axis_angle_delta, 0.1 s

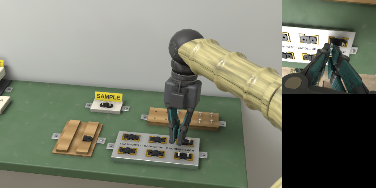R 828 -92 856, -18 -2 -98, 6 -100 1, 7. Camera -5 -358 1533, 77 34 -54, 41 -91 0

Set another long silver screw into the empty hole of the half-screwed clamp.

position: 0.3 -0.1 -0.1; rotation: -0.93 -0.38 0.00 0.9; gripper: 0.4
